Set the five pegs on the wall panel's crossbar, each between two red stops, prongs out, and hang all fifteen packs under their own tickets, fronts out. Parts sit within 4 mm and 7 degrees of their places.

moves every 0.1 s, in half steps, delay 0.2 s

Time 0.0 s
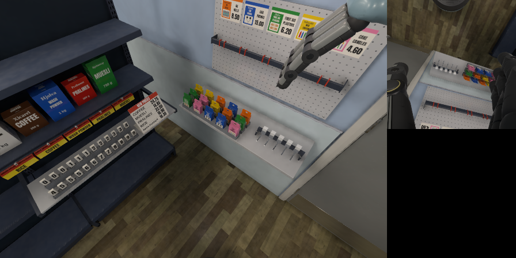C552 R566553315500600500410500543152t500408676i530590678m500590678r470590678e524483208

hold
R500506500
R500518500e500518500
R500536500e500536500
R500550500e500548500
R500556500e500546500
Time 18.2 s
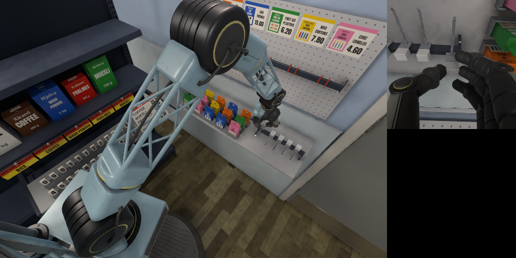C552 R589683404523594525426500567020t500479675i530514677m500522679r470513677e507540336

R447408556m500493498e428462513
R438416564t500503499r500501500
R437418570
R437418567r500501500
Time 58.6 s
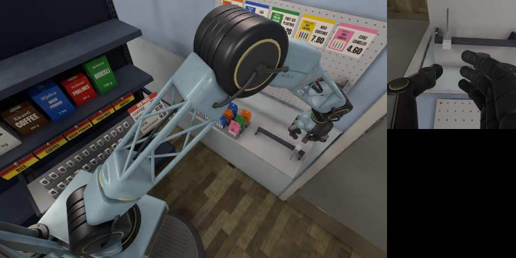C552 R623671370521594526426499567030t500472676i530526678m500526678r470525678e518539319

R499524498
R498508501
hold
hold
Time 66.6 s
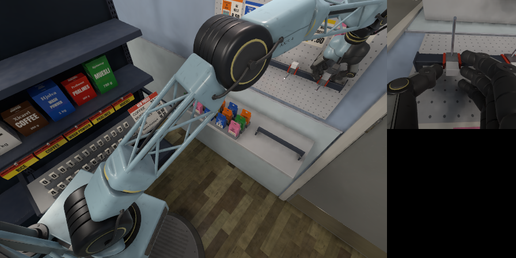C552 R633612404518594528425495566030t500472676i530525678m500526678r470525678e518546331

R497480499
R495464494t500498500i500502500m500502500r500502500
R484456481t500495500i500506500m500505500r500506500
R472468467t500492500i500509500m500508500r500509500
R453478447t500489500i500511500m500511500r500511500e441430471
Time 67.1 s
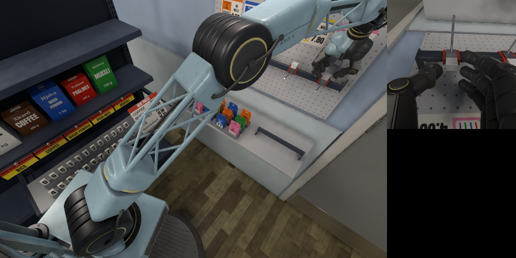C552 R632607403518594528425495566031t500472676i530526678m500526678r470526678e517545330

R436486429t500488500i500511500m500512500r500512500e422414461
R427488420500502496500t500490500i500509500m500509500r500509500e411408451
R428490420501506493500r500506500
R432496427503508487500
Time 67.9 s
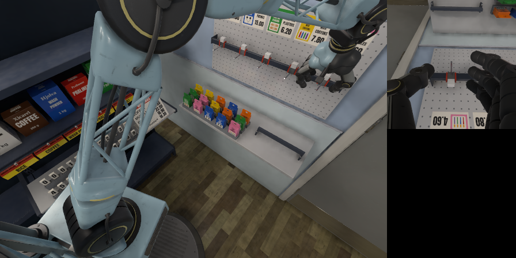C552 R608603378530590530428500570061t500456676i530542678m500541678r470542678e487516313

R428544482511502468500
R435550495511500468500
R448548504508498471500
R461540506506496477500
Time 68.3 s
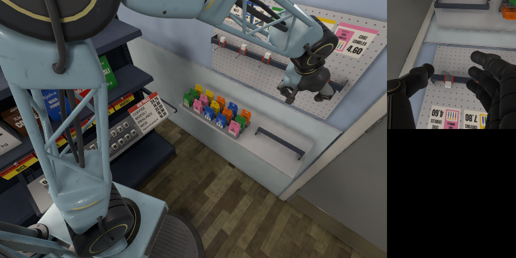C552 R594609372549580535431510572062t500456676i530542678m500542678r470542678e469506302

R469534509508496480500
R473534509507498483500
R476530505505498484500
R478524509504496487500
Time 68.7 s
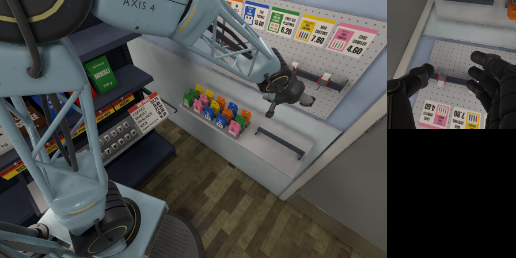C552 R587617374560569540432518571062t500456676i530542678m500542678r470542678e464504297

R480522505505498488500
R481524507505498488500e511502499
R470532513518506491500e518506504
R461544515537516497500e531510504
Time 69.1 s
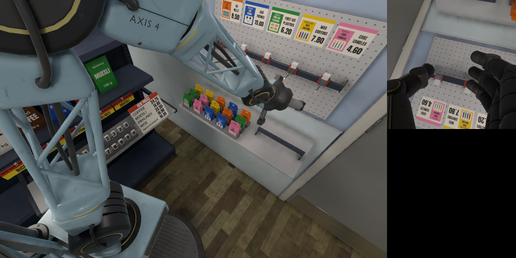C552 R583622375566561543433522571062t500456676i530542678m500542678r470542678e467504293

R457552513555526506500
R458552514564528515500
R458552514571530521500
R458556514575528525500
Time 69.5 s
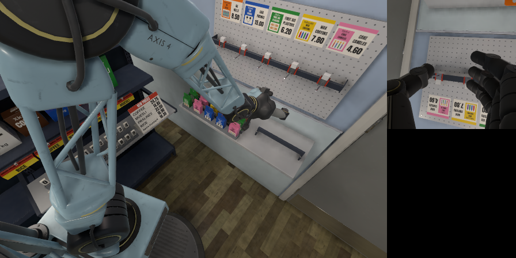C552 R575631378572549549443502582062t500456676i530542678m500542678r470542678e472506294

R458560514579526528500e610550519
R462558514577522529500e622562515
R466556513574518528500e615570525
R468554512572514529500e597572550
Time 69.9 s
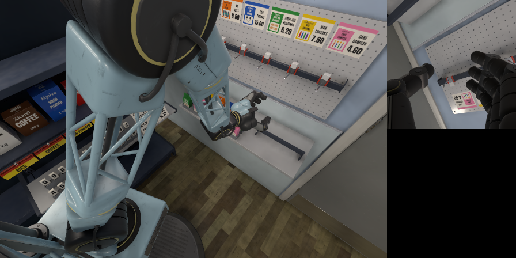C552 R567641382576533556464450579062t500456676i530542678m500542678r470542678e489513297

R468554512572510529500e581574571
R470552513572508529500e573580580
R474552511569504530500e569584575
R477548512564502530500e570588559
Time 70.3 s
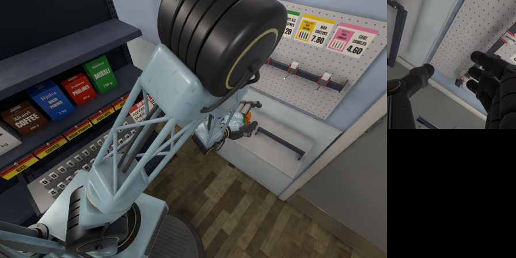C552 R561651384577518562484412545062t500456676i530542678m500542678r470542678e508526305

R479548511563500531500e580596534
R478554509566500543500e593606503
R476558510572498554500e599612479
R475560513570498563500e594608460
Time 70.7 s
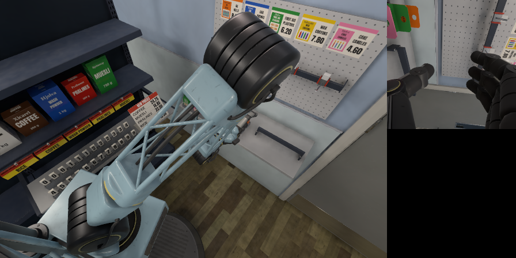C552 R556660387575505566506400501062t500456676i530542678m500542678r470542678e523543316

R475562513566496570500
R475562513564496575500
R475562513565498577500
R475564513564500578500e570618420
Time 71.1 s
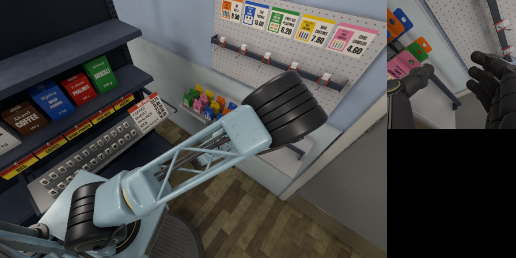C552 R551672389573505568547423456062t500456676i530542678m500542678r470542678e541564309

R475564513560500575500e562624418
R477562512547500563500e546614432
R475562513533498548500
R477554512518498527500
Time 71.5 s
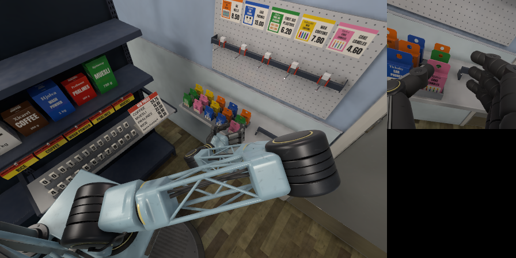C552 R545684392569511571572481433062t500456676i530542678m500542678r470542678e555587294

R482542509
R491524504
hold
hold
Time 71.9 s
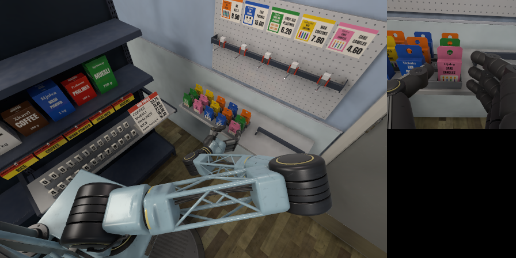C552 R542694394567514573574501432062t500456676i530542678m500542678r470542678e559604290

hold
hold
R508506512
R516514523
R522516531
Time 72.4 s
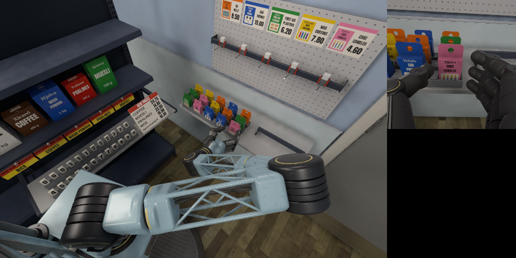C552 R541694394567514573574501433062t500456676i530542678m500542678r470542678e559605291

R524512530
R522506527498498501500
R518502522
hold
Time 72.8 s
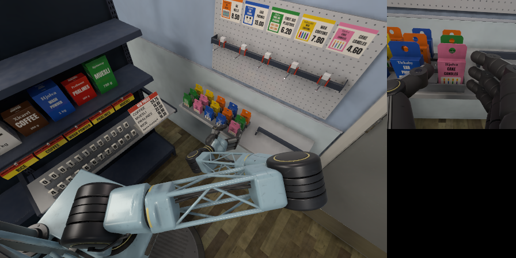C552 R545697399567514573574500433062t500456676i530542678m500542678r470542678e559606293

R504498503500500500500
R500500500
Rt500502500i500499500m500498500r500498500
Rt500505500i500495500m500495500r500495500
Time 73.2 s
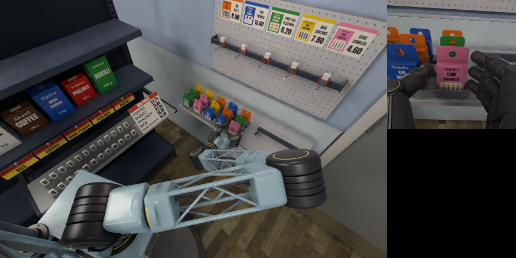C552 R548697402566515574574500433062t500456676i530542678m500542678r470542678e559605294

hold
Rt500505500i500495500m500496500r500496500
Rt500504499i500499500
Rt500506499i500498500m500497500r500497500
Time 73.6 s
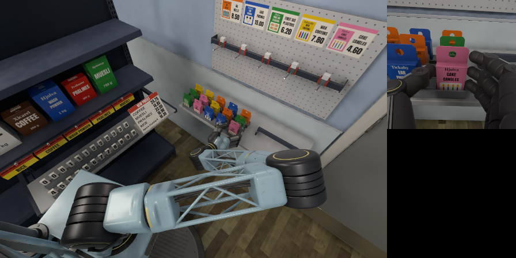C552 R548697402566515574574500433055t500459676i530538678m500538678r470538678e559605294

Rt500508498i500497499m500496499r500496499
hold
Rt500507499i500496499m500495499r500495499
Rt500506499
Ri500497500r500496500
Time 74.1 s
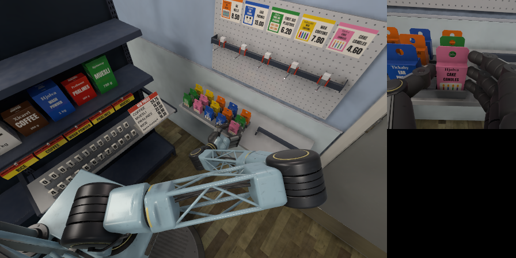C552 R548697402566515574574500433051t500462676i530537678m500537678r470537678e559605294

Rm500496499r500497500
R500490500t500505499
R500472500i500498500
R500452500m500497500
R499436498t500504500
R503420492
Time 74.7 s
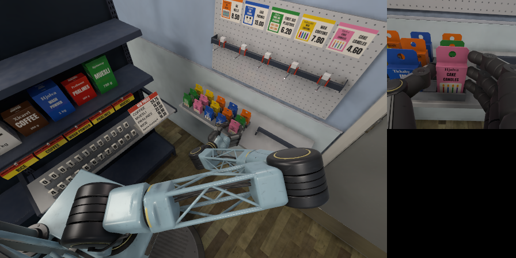C552 R548694402566515574574500433051t500462676i530537678m500537678r470537678e559603293

R511404486
R530402480t500504499r500498499e474400439
R554410473t500503499i500499499m500498499
R573422468i500499500r500499500
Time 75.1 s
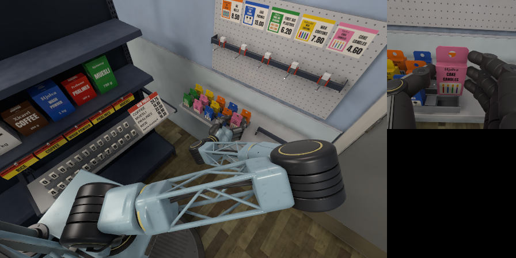C552 R549677400566515573574500433052t500461676i530536678m500537678r470537678e556588288

R584430467
R587436468502500499500t500505499r500498500
R589438467t500506499i500497500m500497500r500497500
R588438465
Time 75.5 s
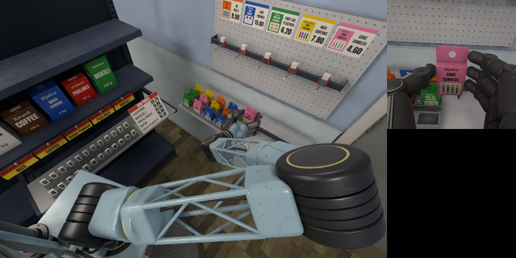C552 R564662394566515573574500433052t500461676i530537678m500537678r470537678e548569273

R588436465
R588436465t500505499r500497499e460454437
R589436467t500504499i500498499e461460441
R587436468e464466446
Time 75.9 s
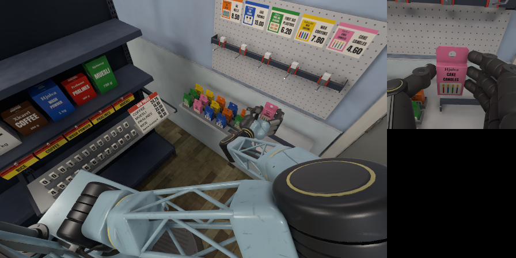C552 R581650387566515573574501433052t500461676i530536678m500537678r470537678e540557259

R588438465t500503500i500499500r500498500
R582442472i500499500
R579450483t500504500
R562462503
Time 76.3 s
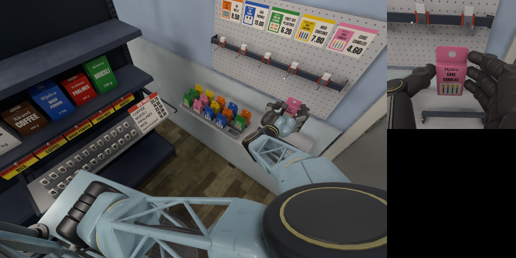C552 R599637380566515573574501433052t500461676i530536678m500537678r470537678e533549249

R545478513t500504499
R524490517m500498499
R510498511t500503500
Ri500499500
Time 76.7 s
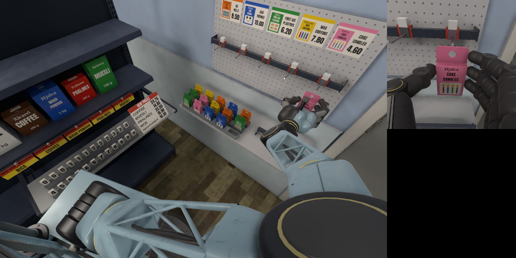C552 R610631380566515574574501433052t500461676i530537678m500537678r470537678e531548246

hold
Rt500503499m500498500
R501500502r500499500
R510496511t500502499m500499500
R517494521501500497500m500498500
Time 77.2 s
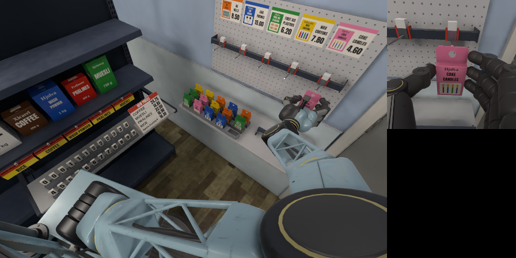C552 R611631381566514573574501433052t500461676i530537678m500537678r470537678e532549247

R521496525t500503500
R518500522t500505499m500497499r500497499
R516504519i500498499
R517506521
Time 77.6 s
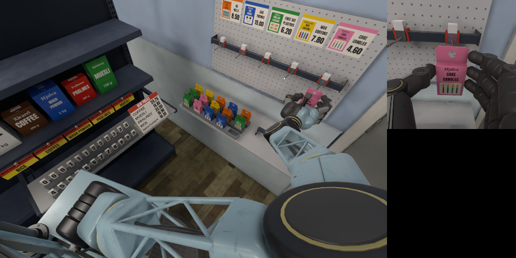C552 R614630384566513574574500433053t500461676i530537678m500537678r470537678e533550249

R526506529m500497500
R532504538500502500500
R538502544t500505499i500498500
R538502544
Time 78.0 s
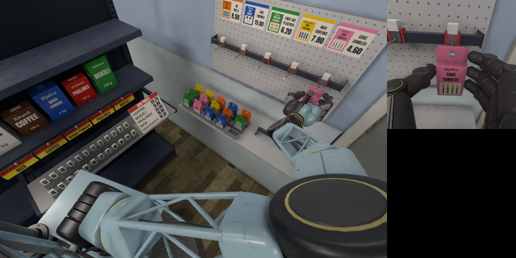C552 R618631389566513574574500433052t500461676i530536678m500537678r470537678e536553253

R527506531
R515508517t500503500i500499500m500498500r500498500
R504508504t500501500m500499500r500499500
Rt500499500i500501500m500501500r500501500
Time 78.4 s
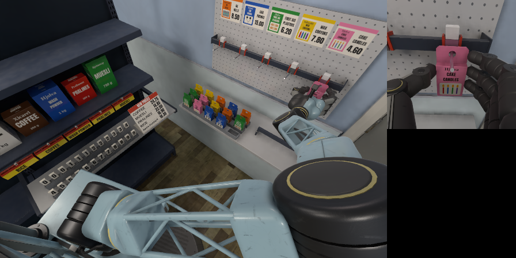C552 R626632397567513573574500433052t500461676i530536678m500537678r470537678e540557260

hold
Rt500499500i500502500m500502500r500501500
Rt500499500i500502500r500501500
Rt500497500i500504500m500503500r500503500
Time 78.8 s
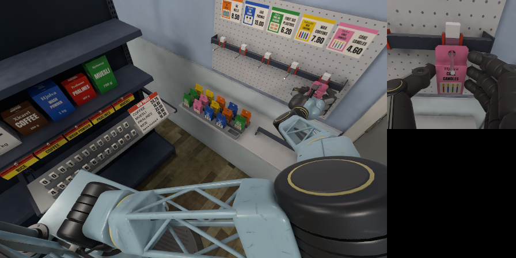C552 R626633398567513573574500432054t500460676i530536678m500538678r470538678e541558261

Rt500496500m500504500r500504500
Ri500503500r500503500
Ri500502500
hold
hold
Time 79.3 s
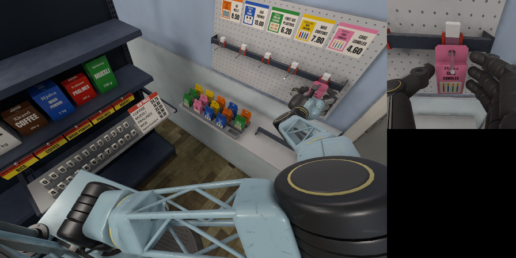C552 R626633398567513573574500432062t500456676i530540678m500542678r470541678e541558261

R487498487
R470498468
R452498444
R436500431
R429504430
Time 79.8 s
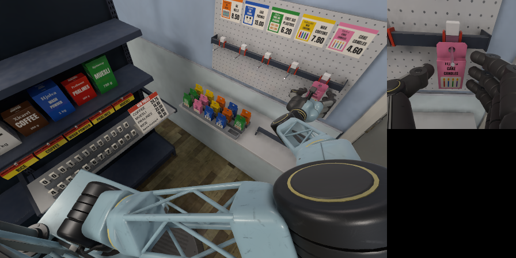C552 R622633393567513573574500432063t500456676i530541678m500542678r470541678e540556258

R423510440
R417524468
R410540498
R401552521
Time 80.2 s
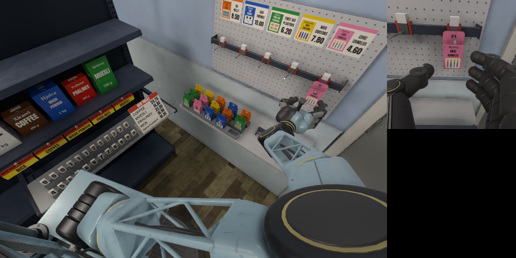C552 R608634381567513573573500432063t500456676i530541678m500542678r470541678e533550249

R397558527
R394558526
R395558528
R397558527e539544550
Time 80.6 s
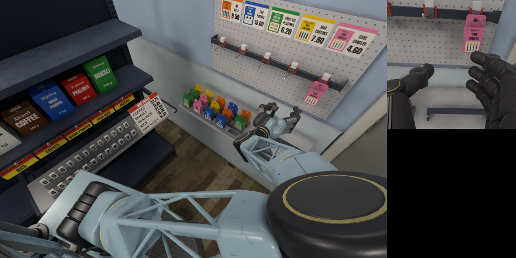C552 R588644384567513573574500432063t500456676i530541678m500542678r470541678e535551253

R395556528499498503500
R396558525
R394558526
R398562529
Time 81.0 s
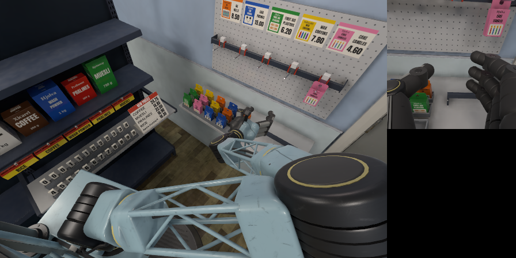C552 R567656390566514573574500433063t500456676i530541678m500542678r470541678e542559263

R401562530
R407568533
R411574538e533610602
R421582544e527618603
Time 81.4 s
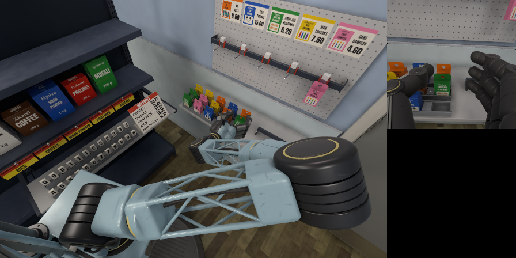C552 R547668395566514574574500433063t500456676i530541678m500542678r470541678e550573279

R430586548
R439586548
R446580545
R459562534
